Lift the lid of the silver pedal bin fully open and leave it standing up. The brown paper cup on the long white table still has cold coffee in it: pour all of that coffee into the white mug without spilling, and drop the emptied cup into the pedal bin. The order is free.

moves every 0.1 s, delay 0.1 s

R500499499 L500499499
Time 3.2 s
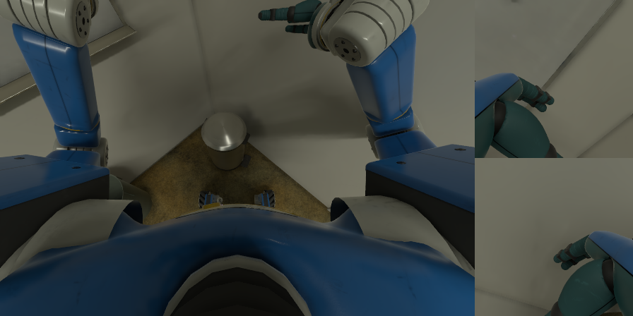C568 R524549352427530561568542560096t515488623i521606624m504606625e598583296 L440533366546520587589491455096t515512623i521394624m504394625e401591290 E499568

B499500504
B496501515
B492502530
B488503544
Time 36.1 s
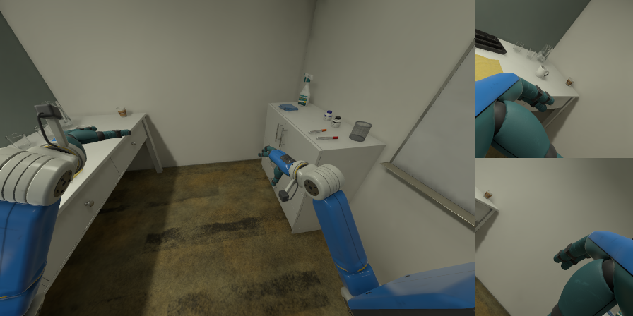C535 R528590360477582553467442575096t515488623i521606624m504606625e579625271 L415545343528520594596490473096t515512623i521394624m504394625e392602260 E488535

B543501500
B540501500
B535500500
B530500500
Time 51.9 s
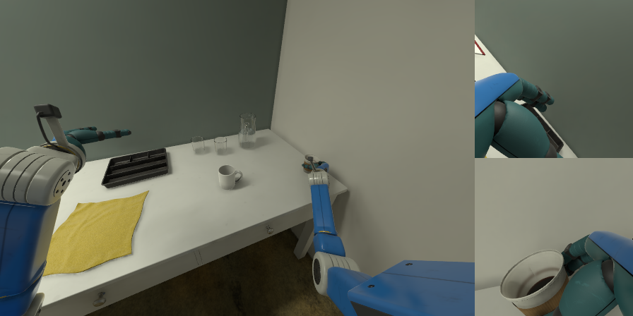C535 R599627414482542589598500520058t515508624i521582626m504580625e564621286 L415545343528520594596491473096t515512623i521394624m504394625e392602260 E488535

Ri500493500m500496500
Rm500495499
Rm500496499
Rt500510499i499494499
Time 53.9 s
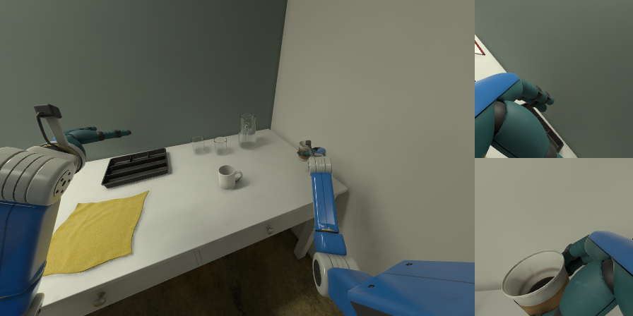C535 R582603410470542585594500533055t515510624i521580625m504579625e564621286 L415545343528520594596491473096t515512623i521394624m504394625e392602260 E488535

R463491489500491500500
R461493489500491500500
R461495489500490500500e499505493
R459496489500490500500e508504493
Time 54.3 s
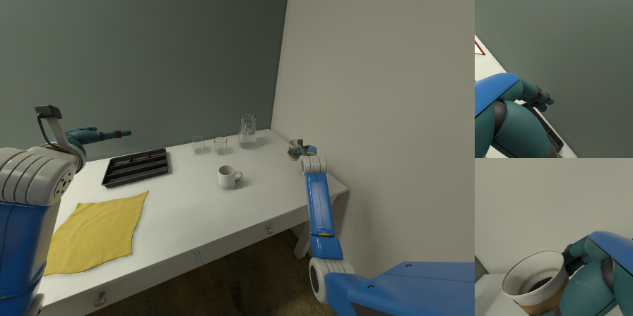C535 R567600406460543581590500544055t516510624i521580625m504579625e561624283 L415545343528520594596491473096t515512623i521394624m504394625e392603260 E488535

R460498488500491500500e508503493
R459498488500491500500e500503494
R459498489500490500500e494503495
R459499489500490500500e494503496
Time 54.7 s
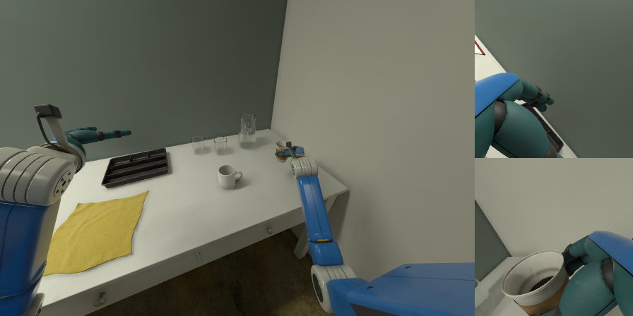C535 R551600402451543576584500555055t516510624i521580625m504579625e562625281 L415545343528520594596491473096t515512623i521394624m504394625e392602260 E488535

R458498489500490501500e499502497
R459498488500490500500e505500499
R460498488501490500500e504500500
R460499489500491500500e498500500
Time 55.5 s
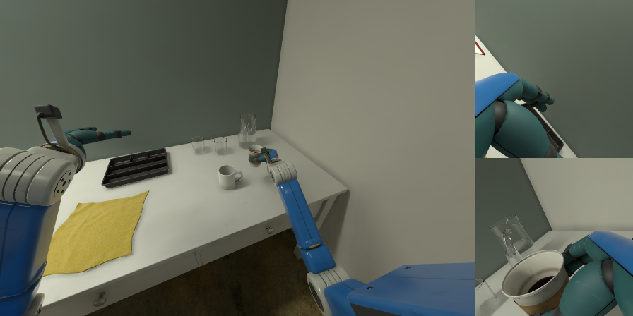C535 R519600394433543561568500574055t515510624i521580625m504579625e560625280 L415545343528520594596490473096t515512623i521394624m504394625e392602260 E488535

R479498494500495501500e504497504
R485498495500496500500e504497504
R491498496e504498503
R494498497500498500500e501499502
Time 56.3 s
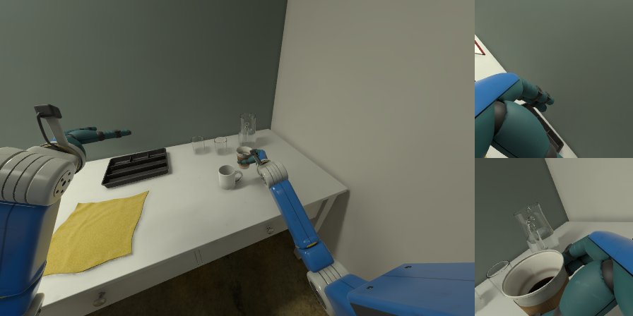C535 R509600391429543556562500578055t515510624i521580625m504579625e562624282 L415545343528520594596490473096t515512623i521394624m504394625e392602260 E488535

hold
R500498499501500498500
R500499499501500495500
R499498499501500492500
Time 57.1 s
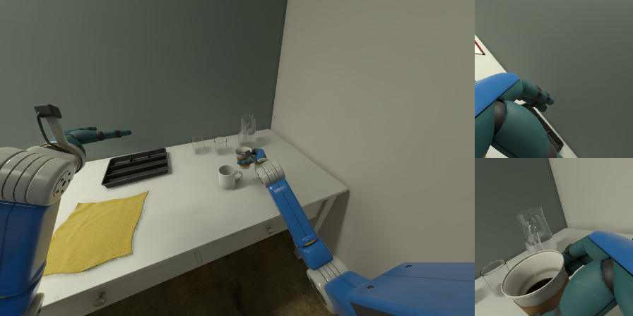C535 R509600391437552558562489578055t515510624i521580625m504579625e562623284 L415545343528520594596490473096t515512623i521394624m504394625e392602260 E488535

R496499499502500484500
R494499498502500484500
R494499498502500484500e503493510
R494500498502500483500
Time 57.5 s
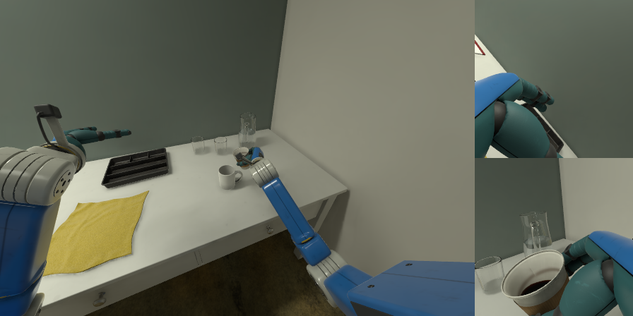C535 R507601391451564559557472577055t515510624i521580625m504579625e563621287 L415545343528520594596490473096t515512623i521394624m504394625e392602260 E488535

R495500498502500483500
R496501498502500484500
R495501498502500484500
R496500499502500485500
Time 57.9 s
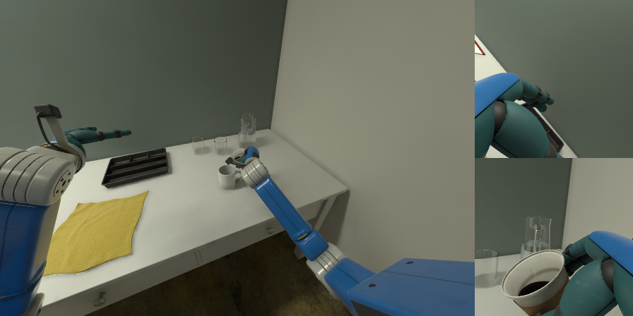C535 R506602391464571561550460577055t515510624i521580625m504579625e563619291 L415545343528520594596490473096t515512623i521394624m504394625e392602260 E488535

R496500499502500485500
R496501499502500485500
R496500498502500486500
R496500498501500487500e500493508
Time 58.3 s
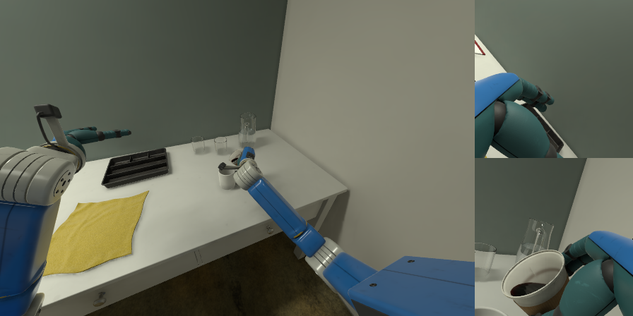C535 R505603391479575563541448575055t515509624i521580625m504579625e562617293 L415545343528520594596490473096t515512623i521394624m504394625e392602260 E488535

R497500498501500487500e501493508
R497499499501500487500
R497499499501500488500
R496498499502500488500
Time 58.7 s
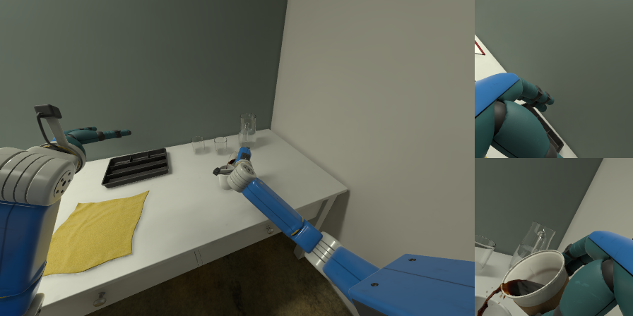C535 R504604391493577564531441575055t515509624i521580625m504579625e562614296 L415545343528520594596490473096t515512623i521394624m504394625e392602260 E488535

R496497498502500488500
R496497498502500488500
R497496498501500488500
R496496499501500487500
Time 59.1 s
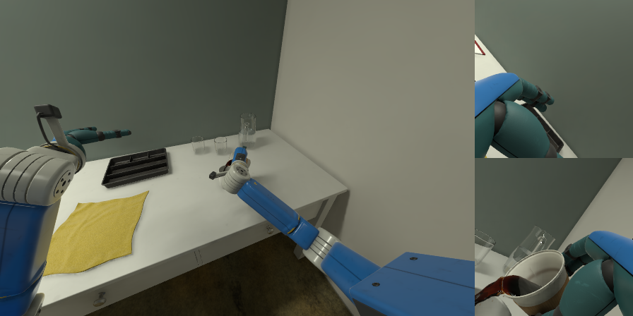C535 R502603390505575565521435573055t515509624i521580625m504579625e561612298 L415545343528520594596490473096t515512623i521394624m504394625e392602260 E488535

R496496499501500488500
R495496498502500487500
R495495498502500487500
R495495498502500487500e497491509
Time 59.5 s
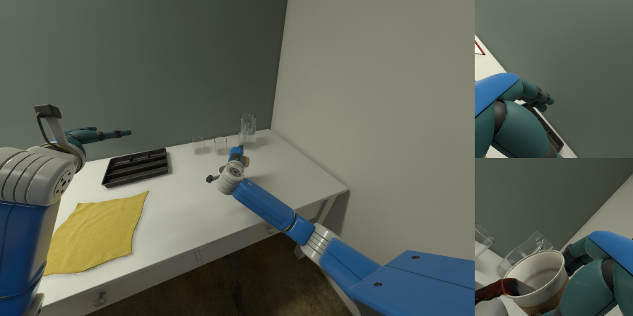C535 R501602390519572567509431572055t515509624i521580625m504579625e560610301 L415545343528520594596490473096t515512623i521394624m504394625e392602260 E488535

R495495498501500487500
R495495499501500486500
R493495498501500486500
R493495498502500486500
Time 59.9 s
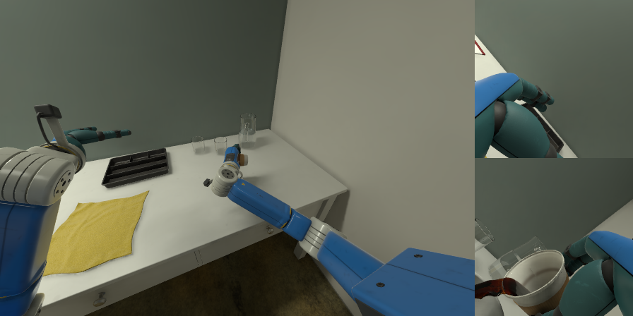C535 R499600390533565568495429570055t515509624i521580625m504579625e558607304 L415545343528520594596490473096t515512623i521394624m504394625e392602260 E488535

R493496498502500485500
R493495498502500485500
R493496498502500485500
R493496498502500486500
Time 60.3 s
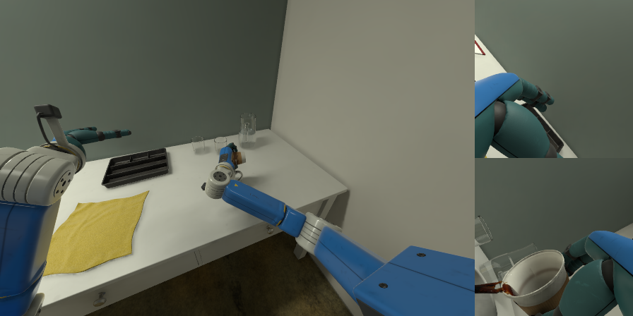C535 R496599390546555570480430569055t515509624i521580625m504579625e555604306 L415545343528520594596490473096t515512623i521394624m504394625e392602260 E488535

R494497499501500488500
R495497499501500490500
R496497499501500492500
R498498499501500495500
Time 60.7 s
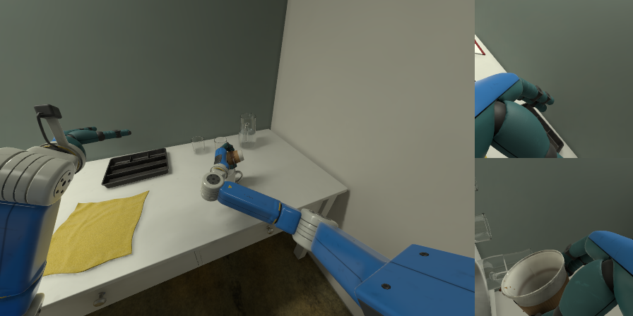C535 R494598390553548570471432568055t515509624i521580625m504579625e553603308 L415545343528520594596490473096t515512623i521394624m504394625e392602260 E488535

R499498499
R500498499500500499500
hold
hold
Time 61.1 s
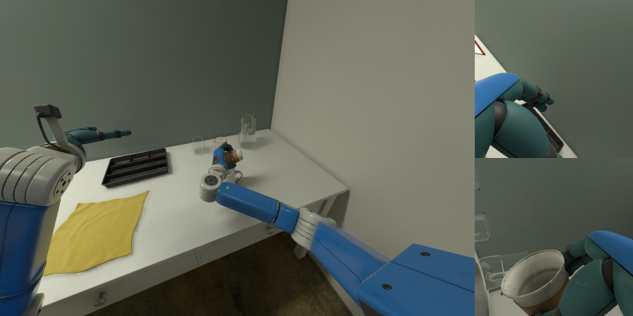C535 R494598390555545570468433568055t515509624i521580625m504579625e553602308 L415545343528520594596490473096t515512623i521394624m504394625e392602260 E488535

hold
hold
R502499499
hold
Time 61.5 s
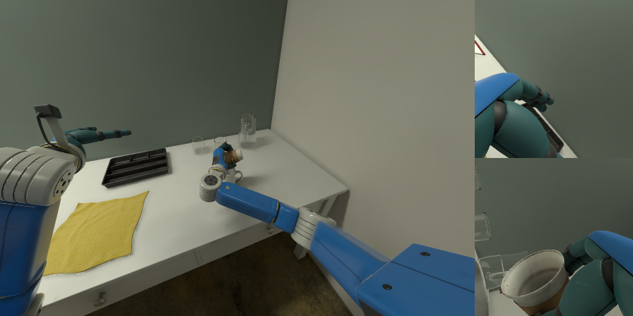C535 R494598390554546570468433568055t515509624i521580625m504579625e553602308 L415545343528520594596490473096t515512623i521394624m504394625e392602260 E488535

hold
hold
R503499499500500504500e503499501
R506500500499500508500
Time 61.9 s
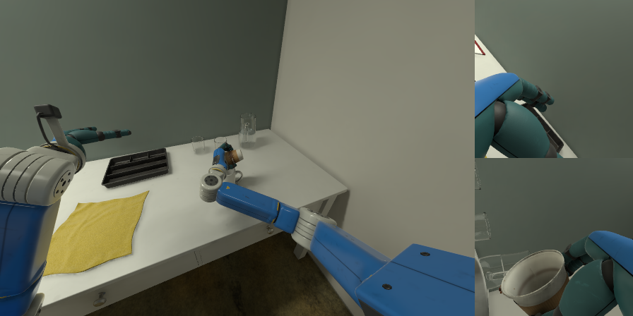C535 R494598390554546570469433568055t515509624i521580625m504579625e554602308 L415545343528520594596490473096t515512623i521394624m504394625e392602260 E488535

R509500500498499513500
R511501500498499517500
R512502500498500520500
R512502500498500521500
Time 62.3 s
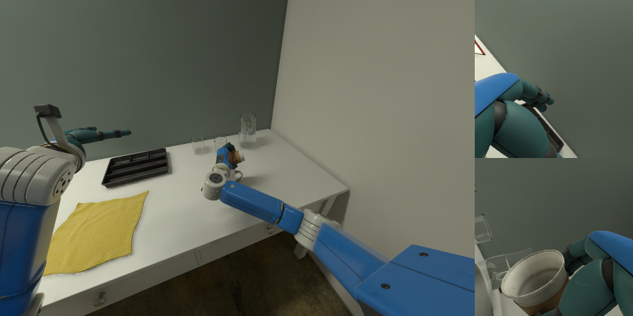C535 R497599390544556570481430569055t515509624i521580625m504579625e557605306 L415545343528520594596490473096t515512623i521394624m504394625e392602260 E488535

R511502500497500521500
R510503501498500520500
R510503501498500520500e508508492
R510503500498500520500e508508491
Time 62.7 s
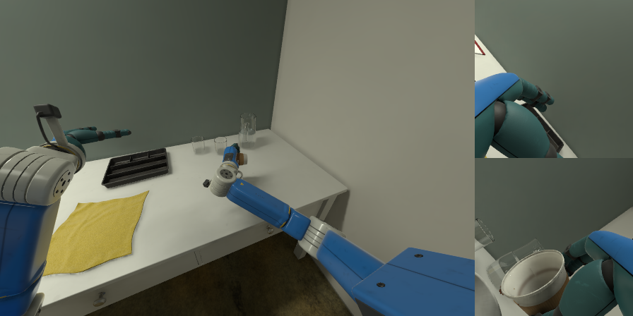C535 R500601390527569568501430571055t515509624i521580625m504579625e560609302 L415545343528520594596490473096t515512623i521394624m504394625e392602260 E488535

R510502500497500521500e507508491
R509502500497500521500e505509490
R509501500498500521500e505509490
R508500500498500520500
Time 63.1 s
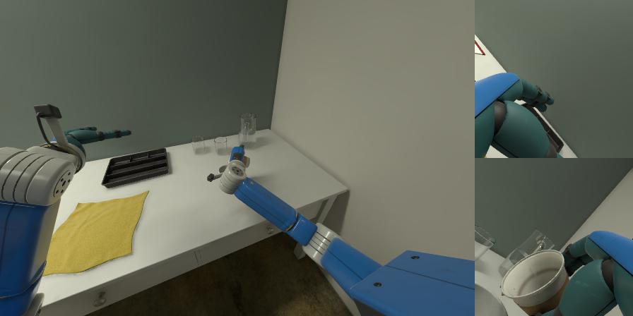C535 R503603390506576565520435574055t515510624i521580625m504579625e562612298 L415545343528520594596490473096t515512623i521394624m504394625e392602260 E488535

R510499497498501520500
R512497494497501520500
R516495488496502520500
R520493482494502520500
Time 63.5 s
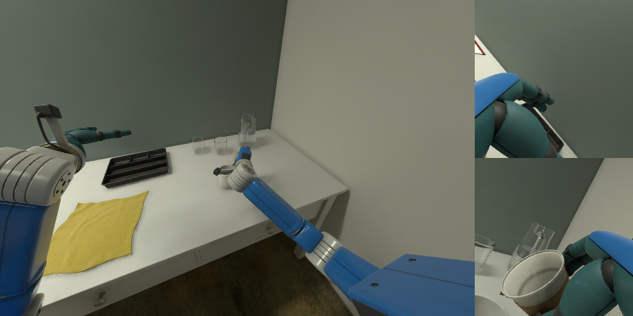C535 R506602388483577562539448576055t515510624i521580625m504579625e564617293 L415545343528520594596490473096t515512623i521394624m504394625e392602260 E488535

R524491475493503519500
R527489472493504519500e511511482
R527489471493504519500
R527489471492504518500
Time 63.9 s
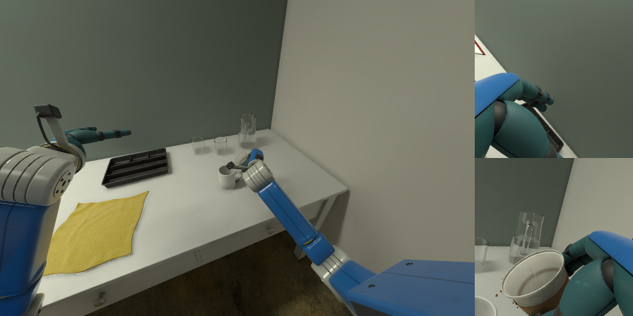C535 R514599380468576557552464578055t515510624i521580625m504579625e568621286 L415545343528520594596490473096t515512623i521394624m504394625e392602260 E488535

R527490471492503518500
R526490472492503518500
R525491474493503517500
R522492476494503515500
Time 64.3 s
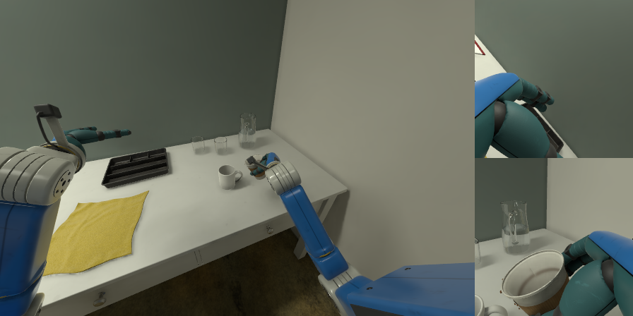C535 R523596368451571551562487578055t515510624i521580625m504579625e569625278 L415545343528520594596490473096t515512623i521394624m504394625e392602260 E488535

R515494483495503510500
R509496490497502506500e502501496
R504498496
R502499498499500501500
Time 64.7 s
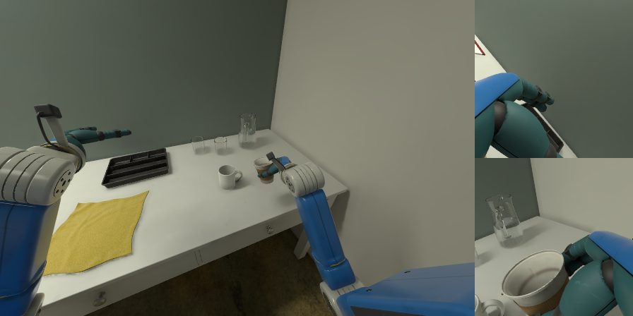C535 R529594362444567549565499576055t515510624i521580625m504579625e569627275 L415545343528520594596490473096t515512623i521394624m504394625e392602260 E488535

hold
hold
hold
B500502502
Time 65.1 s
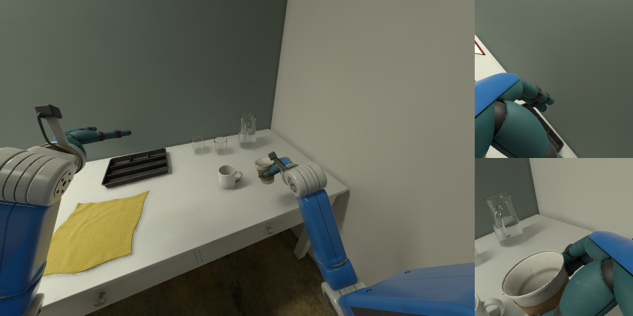C535 R529594362443567548565500576055t515510624i521580625m504579625e569627275 L415545343528520594596490473096t515512623i521394624m504394625e392602260 E488535

B498508509
B495517518
B492526528
B490535537
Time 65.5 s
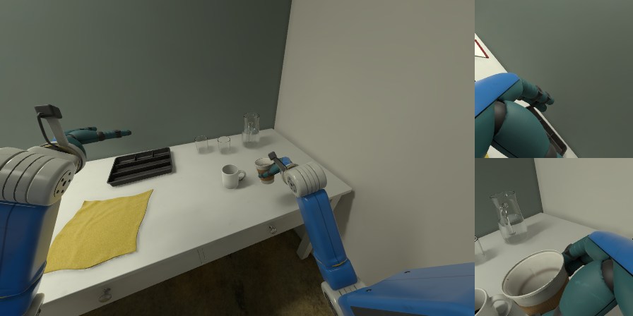C535 R528594362443567548565501576055t515510624i521580625m504579625e567626275 L414544343528520594596491474096t515512623i521394624m504394625e390602259 E488535

B488543546
Rt499509500 B485550553
B483556560
B481560565
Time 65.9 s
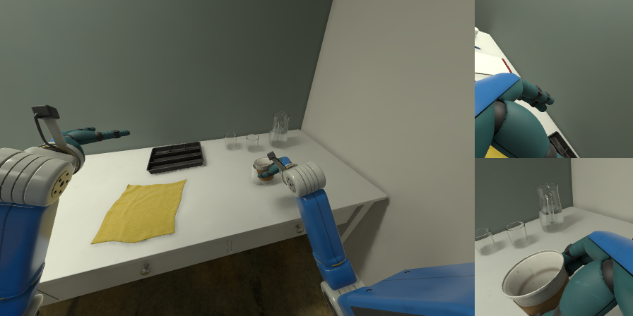C535 R528594362443567548565500576055t514510625i521580625m504579625e568626275 L414545343528520594596491473096t515512623i521394624m504394625e391603259 E488535

B479564570
B478566572
B478568574
Rt501509499 B478569575
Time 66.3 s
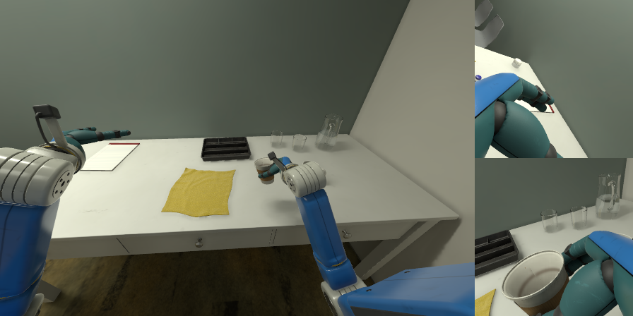C535 R528594362443567548565500576055t514510625i521580625m504579625e563626275 L415545343528520594596491473096t515512623i521394624m504394625e386602254 E488535

R499497498501500500500 B478566572
B479565571
B480561567
R502498498 B482556560
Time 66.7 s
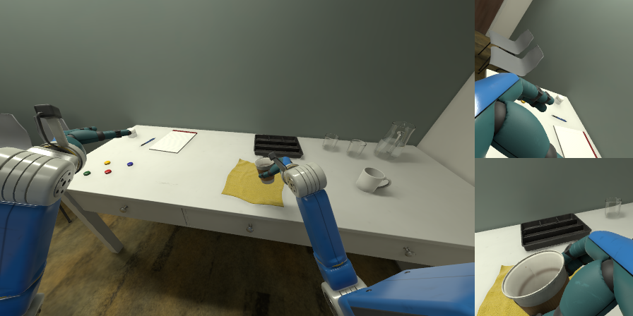C535 R529594362444567548565500576055t514510624i521580625m504579625e566627275 L415545343528520594596490473096t515512623i521394624m504394625e389602256 E488535

B484551555
B487543547
B490535538
Rt502508500 B492527529
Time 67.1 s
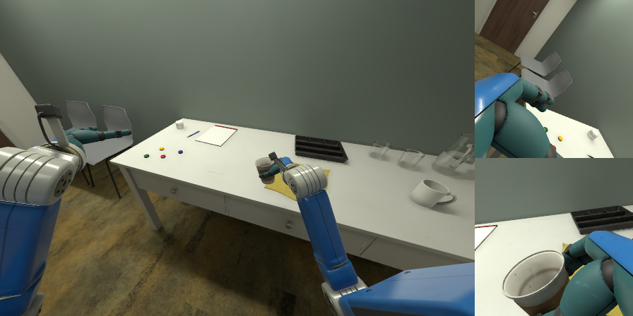C535 R530594363444567549565499576055t514510624i521580625m504579625e571627275 L416545343528519594596490473096t515512623i521394624m504394625e394602261 E488535

B495518520
B498508510
B501504505
B506504505
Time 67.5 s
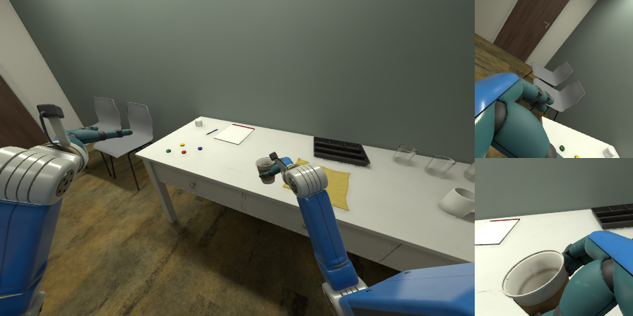C535 R530594363444567549565499576055t515510624i521580625m504579625e571627276 L416545343528519594596490473096t515512623i521394624m504394625e394602261 E488535

B511507509
B517511514
B522516519
B527519524
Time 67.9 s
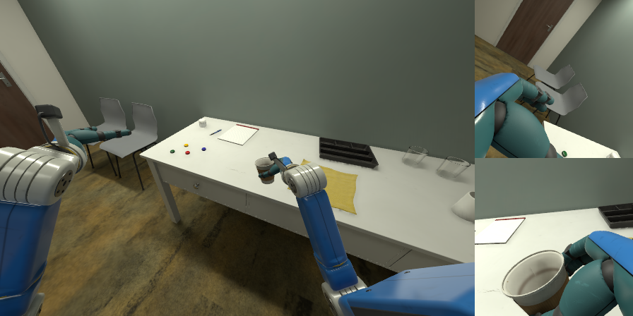C535 R528594363443566548565500576055t515510624i521580625m504579625e566627277 L415544343528520594596491473096t515512623i521394624m504394625e389603261 E488535

B531522528
B535525533
B539529537
B543532540
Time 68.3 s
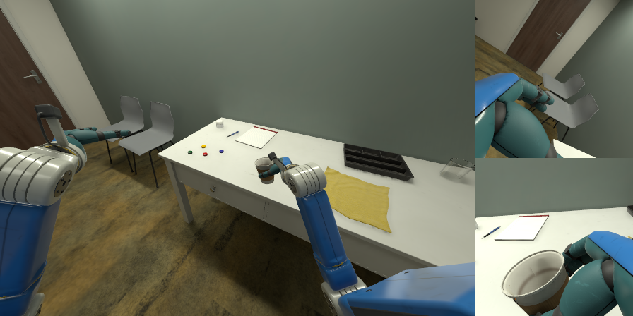C535 R528594362443567548565500576055t515510624i521580625m504579625e565627278 L415545343528520594596491473096t515512623i521394624m504394625e388603260 E488535

B547535544
B550537547
B552539549
B555542552
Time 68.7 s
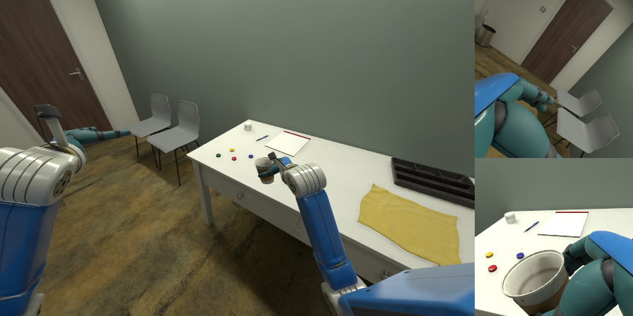C535 R528594362443567548565500576055t515510624i521580625m504579625e568627275 L415545343528520594596491473096t515512623i521394624m504394625e391603260 E488535

B557543554
Rt499509500 B559545555
B559545556
B560546557
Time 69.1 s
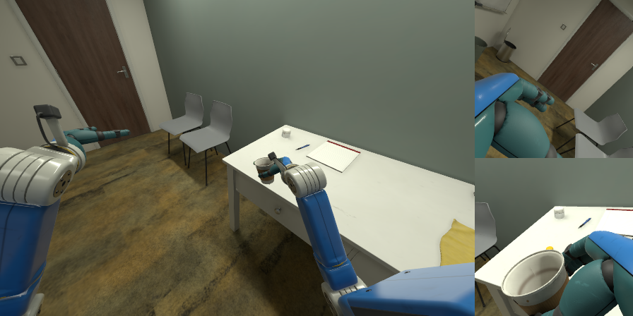C535 R528594362443567548565500576055t515510624i521580625m504579625e564627279 L415545343528520594596491473096t515512623i521394624m504394625e387603260 E488535

B559545557
B559546556
B559545556
B559544555
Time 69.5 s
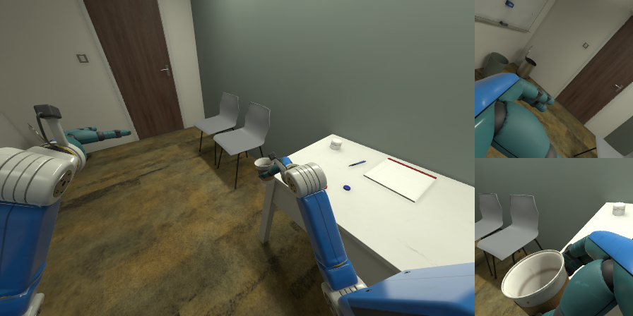C535 R528594362443567548565500576055t514510625i521580625m504579625e564627279 L415545343528520594596491473096t515512623i521394624m504394625e388602260 E488535

B557543554
B554542551
B551539549
Rt501508499 B549536546
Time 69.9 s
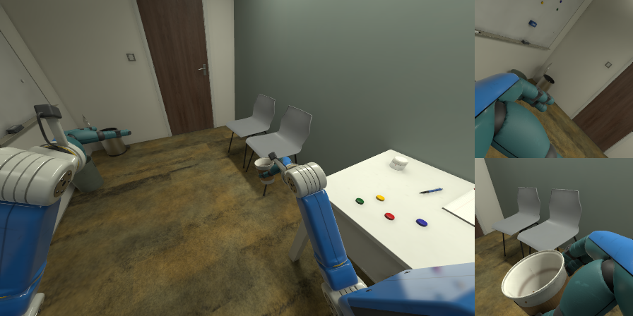C535 R529594362443567548565500576055t514510625i521580625m504579625e566627278 L415545343528520594596490473096t515512623i521394624m504394625e389602260 E488535

B546534543
B542531539
B538528536
B534525532
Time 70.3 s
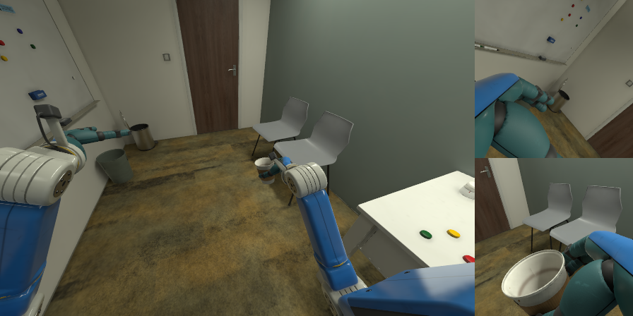C535 R529594362444567548565500576055t515510624i521580625m504579625e567627277 L415545343528520594596490473096t515512623i521394624m504394625e390602260 E488535

B530522528
B525518523
B520514518
B515510514
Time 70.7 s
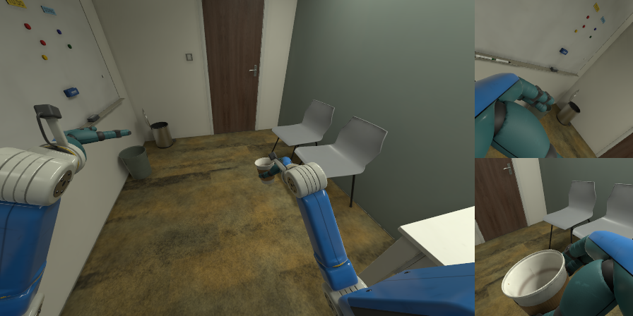C535 R529594362444567548565500576055t515510624i521580625m504579625e570627275 L415545343528520594596490473096t515512623i521394624m504394625e393602260 E488535

B510507510
hold
B502501501
B504500500
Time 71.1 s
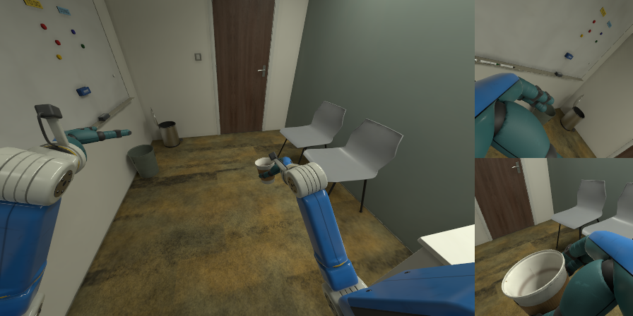C535 R529594362444567548565500576055t515510624i521580625m504579625e570627275 L415545343528520594596490473096t515512623i521394624m504394625e393602260 E488535

B508500499
B512500499
B516500500
B519500500
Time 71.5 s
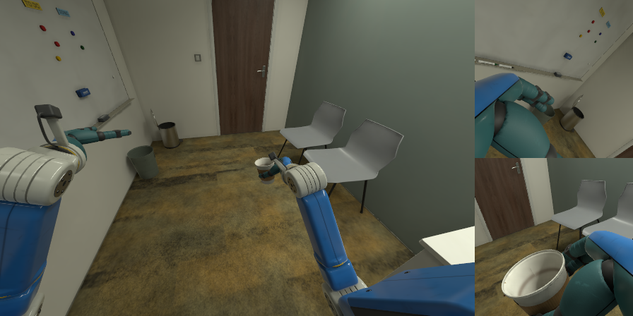C535 R529594363443567548565500576055t515510624i521580625m504579625e569627276 L415545343528520594596491473096t515512623i521394624m504394625e392603261 E488535

Rt502509500m500498500 B522500500
B526500500
B530499500
B533499500
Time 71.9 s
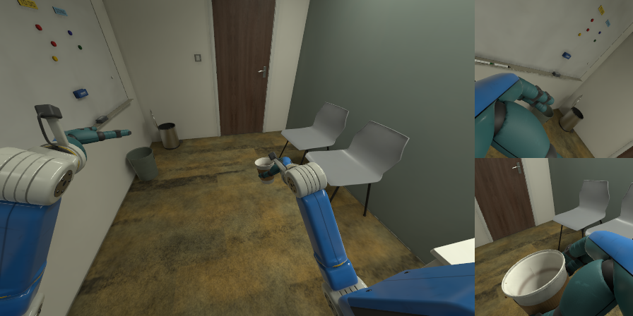C535 R529594363443567548565500576055t516510624i521580625m504579625e569627277 L415545343528520594596491473096t515512623i521394624m504394625e392603262 E488535

B536500500
B540500500
B543500500
B546499500
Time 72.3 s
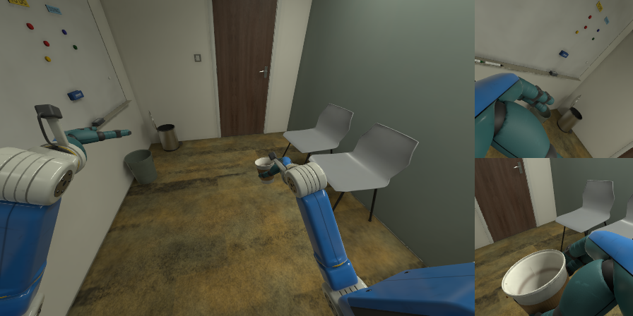C535 R529594363443567548565500576055t516510624i521581625m504579625e569627278 L415545343528520594596491473096t515512623i521394624m504394625e391603263 E488535

Rt500508500 B549499499
B553499499
B555500500
B557500500
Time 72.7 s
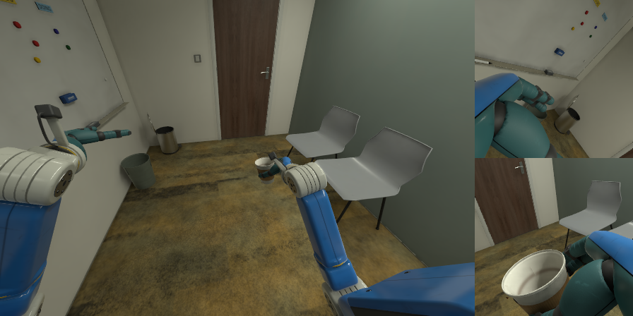C535 R529594363443567548565500576055t516510624i521580625m504579625e568627278 L415545343528520594596491473096t515512623i521394624m504394625e391602263 E488535

B559500500
B561500500
B564499500
B567499500
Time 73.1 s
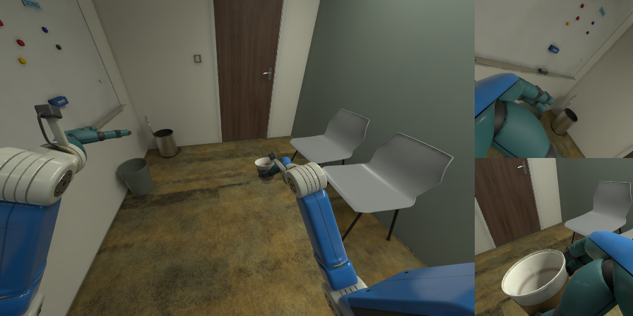C535 R529594363443567548565500576055t516510624i521580625m504579625e569627279 L415545343528520594596490473096t515512623i521394624m504394625e391602264 E488535

B569499500
B570500499
B572500499
Rt499508500m501497500 B572500500
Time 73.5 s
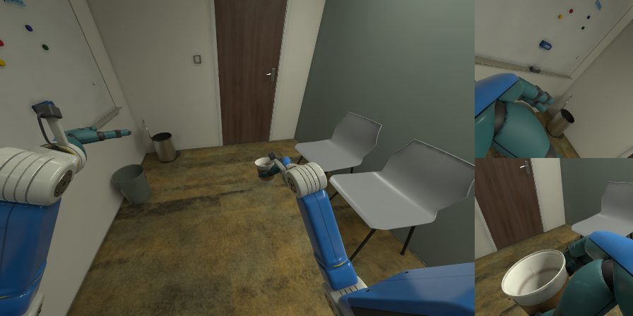C535 R529594362443567548565500576055t516510624i521580625m504579625e568627278 L415545343528520594596490473096t515512623i521394624m504394625e391602264 E488535

B575499500
B576499500
B576499500
B577500500
